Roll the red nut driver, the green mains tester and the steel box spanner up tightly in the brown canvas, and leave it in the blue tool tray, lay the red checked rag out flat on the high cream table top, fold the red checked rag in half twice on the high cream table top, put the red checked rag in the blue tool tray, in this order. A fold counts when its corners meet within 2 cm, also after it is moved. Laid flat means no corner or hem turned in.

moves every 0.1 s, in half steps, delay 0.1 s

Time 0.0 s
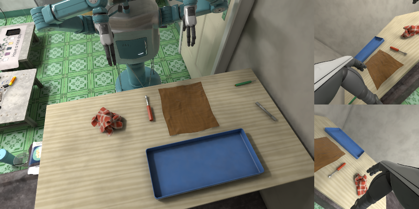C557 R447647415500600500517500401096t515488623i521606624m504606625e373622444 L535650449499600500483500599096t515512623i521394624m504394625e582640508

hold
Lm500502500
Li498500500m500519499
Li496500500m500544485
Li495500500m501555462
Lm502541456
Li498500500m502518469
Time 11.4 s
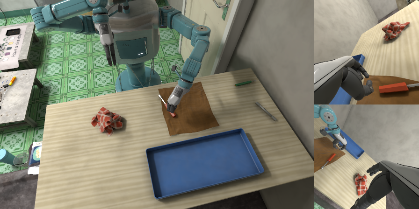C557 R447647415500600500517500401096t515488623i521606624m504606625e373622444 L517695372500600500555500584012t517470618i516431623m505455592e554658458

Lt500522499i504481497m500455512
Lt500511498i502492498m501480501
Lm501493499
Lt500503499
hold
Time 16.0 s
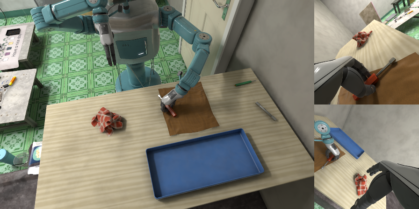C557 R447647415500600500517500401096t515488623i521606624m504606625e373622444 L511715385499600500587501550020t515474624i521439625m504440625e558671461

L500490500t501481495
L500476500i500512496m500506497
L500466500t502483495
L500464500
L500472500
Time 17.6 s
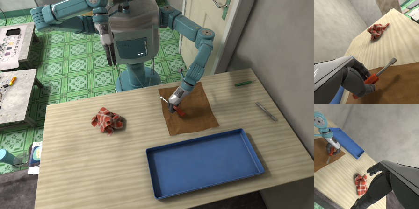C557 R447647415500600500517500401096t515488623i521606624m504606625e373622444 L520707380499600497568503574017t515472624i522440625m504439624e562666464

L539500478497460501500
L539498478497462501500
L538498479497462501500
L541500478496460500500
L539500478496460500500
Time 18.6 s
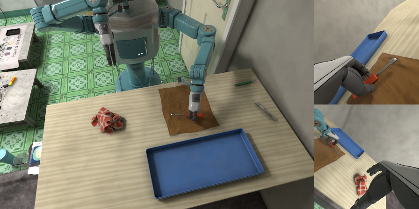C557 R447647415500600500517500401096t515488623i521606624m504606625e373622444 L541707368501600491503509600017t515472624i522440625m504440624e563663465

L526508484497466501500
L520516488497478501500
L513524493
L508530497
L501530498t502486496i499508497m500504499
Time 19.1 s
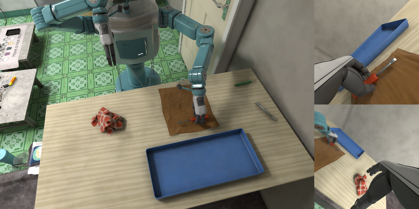C557 R447647415500600500517500401096t515488623i521606624m504606625e373622444 L547710364502599490479511597017t515472624i522440625m504440624e561663463

L500520500t500495499i500503499m500501500
L499508502t500501500i500499500m500499500
Lt500501500i500499500
Lt500501500i500498500m500498500
Lt500502500i500498500m500497500
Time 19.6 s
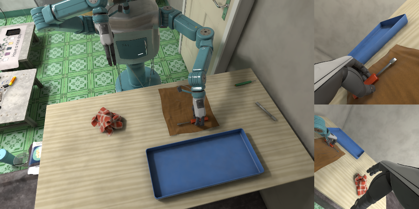C557 R447647415500600500517500401096t515488623i521606624m504606625e373622444 L547714364502599489480511597021t515474624i522438625m504438625e561665463

Lt500505500i500493500m500493500
Li500492500m500492500
Lt500502500
hold
Li499498500
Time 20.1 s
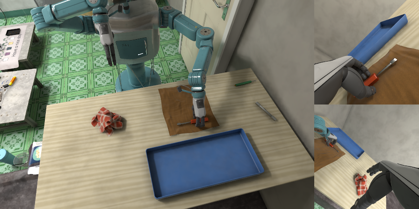C557 R447647415500600500517500401096t515488623i521606624m504606625e373622444 L547714364502599490480511597033t515479624i522430625m504430625e561665463

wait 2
L499500502
L501498503
L501486503
L501472503
L500458504
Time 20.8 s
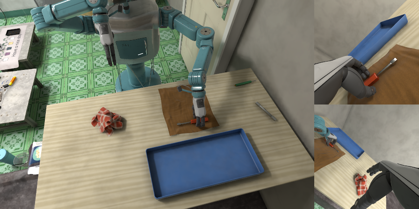C557 R447647415500600500517500401096t515488623i521606624m504606625e373622444 L547713365502599490480511597035t515478624i521428625m504429625e562665464

L505448512
L513440527e521466525
L522436543
L523440546
L520454540
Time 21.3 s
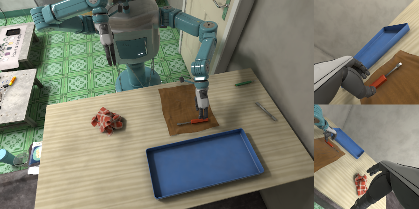C557 R447647415500600500517500401096t515488623i521606624m504606625e373622444 L550699370502599489480511597035t515478624i521428625m504429625e566658469

L510476523
L504490509
L500498500
hold
hold
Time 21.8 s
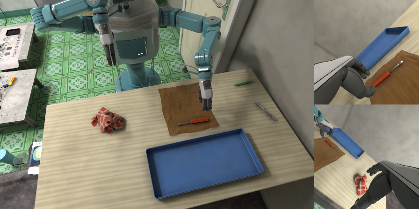C557 R447647415500600500517500401096t515488623i521606624m504606625e373622444 L552693376502599489480511597035t515478624i521428625m504429625e570656473

Lt500501500i500498501
Lt500508501i499490502m500508496
Lt500520502i497479502m501524477
Lt500527500i495475499m502525462
Lt501525497i496477496m502515462
Lm501505476
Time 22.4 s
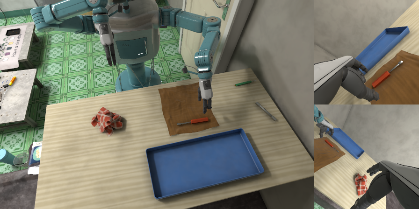C557 R447647415500600500517500401096t515488623i521606624m504606625e373622444 L552693376502599490480511597052t515497626i518408627m505452602e570656473

Lm500502490
Lt500503499m500501494
Lm500500496
Lm500500497
hold
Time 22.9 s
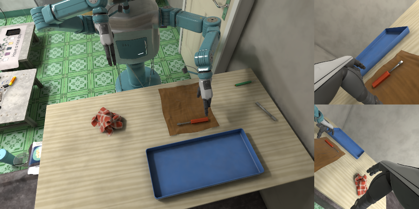C557 R447647415500600500517500401096t515488623i521606624m504606625e373622444 L552693376502599490480511597071t515512623i516394623m506456576e570656473

hold
B505496493
B516488478
B527479463
B531475457
B527478463
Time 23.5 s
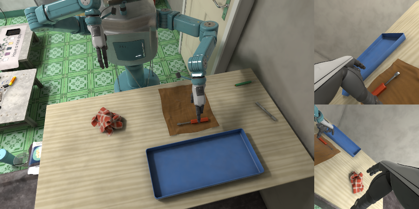C557 R436647409500600500511500401096t515488623i521606624m504606625e363622442 L539693363501599489486511598071t515512623i516394623m506457575e562656459

B516488479
hold
hold
hold
hold
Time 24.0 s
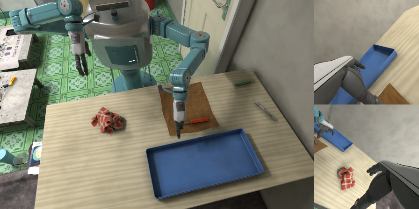C557 R422647402500600500504500400096t515488623i521606624m504606625e352622440 L521693349501599489492511599071t515512623i516394623m506457575e551656443

hold
hold
hold
hold
hold
hold
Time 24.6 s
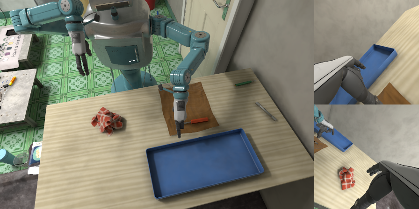C557 R421647402500600500504500400096t515488623i521606624m504606625e352622440 L520693348501599489493511599071t515512623i516394623m506457575e551656443

hold
L527502521500498500500t500489502i499512502
L556504543502496501500t500484501i499518498
L578504557502496501500t500484497i500517495
L585506562504496502500t500488491i500513487
L587508566504496500500t500488484i501512485
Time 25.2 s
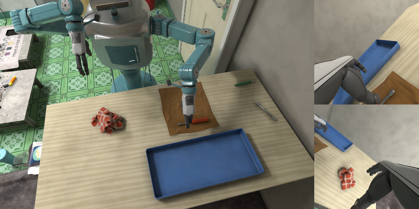C557 R421647402500600500504500400096t515488623i521606624m504606625e352622440 L532694357501599490490510599044t515495622i515414620m506457575e558657450

L587508566504496500500t500491486i501510489
L585506565503496499500t501489491i502510496e541506573
L586506563502494501500t500496497i500500499
L588506564504494502500t500495498i500502499m500500498
L587506566504496500500t500499499i500502499m500500499
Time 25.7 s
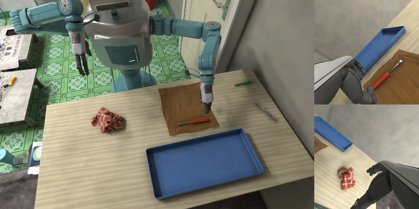C557 R421647402500600500504500400096t515488623i521606624m504606625e352622440 L555696374501600492486508599024t516481607i517427608m506457575e570660469

L587506566504496500500t501497499
L585506565504494500500t501497500m500500501
L586506563
L588508564502496501500t500498500i501504500m500500499
L587508566504494502500i500500501m500499500
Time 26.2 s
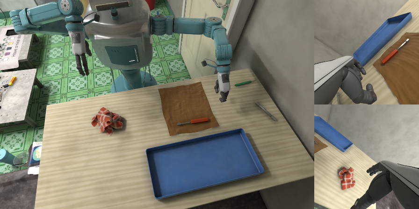C557 R421647402500600500504500400096t515488623i521606624m504606625e352622440 L578697391501600495482505598019t517477606i517430607m506457574e575664487

L587506566t500499500i500502500m501500500
L586506563503496499500i499499500m500500501
L586506563503494499500i500499500
L586506563504494500500
L587506566
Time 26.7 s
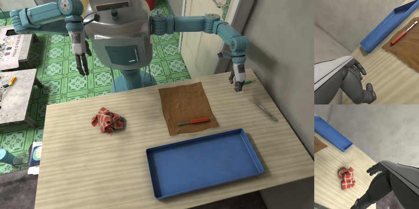C557 R421647402500600500504500400096t515488623i521606624m504606625e352622440 L600699408500600497477503597017t517476606i517430607m506457574e576667499

L587506566503496499500
L586506563503494499500
L579506560502494501500
L566506551502496501500e502504496
L541504530e503504495
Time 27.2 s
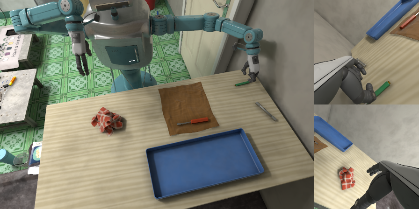C557 R421647402500600500504500400096t515488623i521606624m504606625e352622440 L622701425499600499473501596017t517476606i517430607m506457574e576668504

Le502502496
hold
hold
hold
L498522499
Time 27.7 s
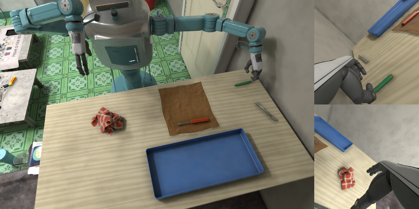C557 R421647402500600500504500400096t515488623i521606624m504606625e352622440 L626701427500600500473500596017t517476606i517430607m506456574e576668503

L496542500
L496554500
L496556498
L498554499
L500548500
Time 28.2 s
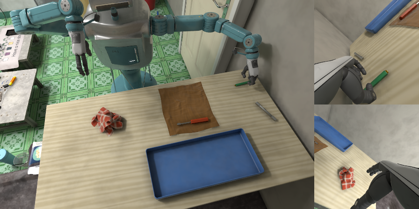C557 R421647402500600500504500400096t515488623i521606624m504606625e352622440 L625712427500600500473500596017t517476606i517430607m506456574e576669506

L500536500
L500524500
L500514500
hold
hold
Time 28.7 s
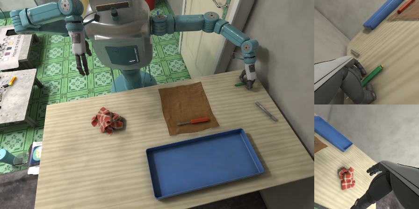C557 R421647402500600500504500400096t515488623i521606624m504606625e352622440 L625720427500600500473500596017t517476606i517430607m506456574e576670506

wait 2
L500502500
L500504500
L500504500
L500504500t501495500i500505500
hold
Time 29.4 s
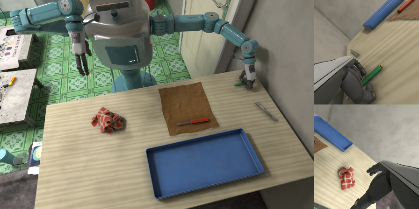C557 R421647402500600500504500400096t515488623i521606624m504606625e352622440 L625720427500600499473500596017t517476606i517430607m506456574e576670506

hold
Li500504501
L500504500i500504501
Lt500498500i500504500
Lt500497500i501505500
Lt500497500
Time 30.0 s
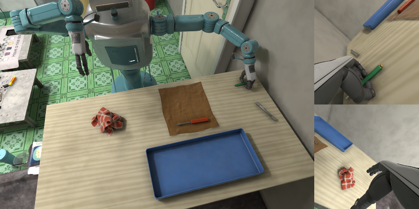C557 R421647402500600500504500400096t515488623i521606624m504606625e352622440 L625720427500600499473501596008t518470606i518437607m506457574e576670506

Lt500497500i500504501
L499506502
Lt500500499i500502499m500500499
L501506503t501497498i501504498m500500497
Lt501494497i501506497
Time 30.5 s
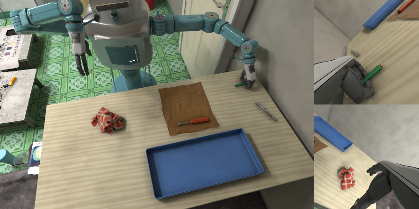C557 R421647402500600500504500400096t515488623i521606624m504606625e352622440 L625720427500600499473501596004t517468606i518441607m506457574e576670506

Li501505498m500500497
Lt500494498i501506498m500500497
Lt500494498m500500497
Lm500500497
Lm500500497
hold
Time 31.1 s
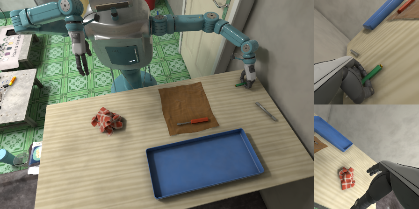C557 R421647402500600500504500400096t515488623i521606624m504606625e352622440 L625720427500600499473501596002t518466606i519442607m506456568e576670506

L500500500500500500500m500500497
L502492501
L501480503502500501500
L499460502i501507497m500499498
L496444498
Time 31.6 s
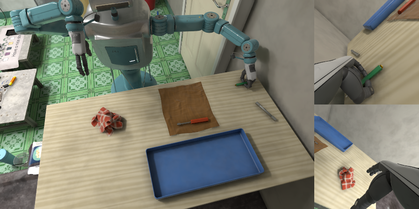C557 R421647402500600500504500400096t515488623i521606624m504606625e352622440 L625718427500600500473500596002t518466606i519442607m506456564e576669506

L480432487t501493497i501507497
L459430474498500499500
L435450459496502498500
L418478450495502497500
L410496444494502499500
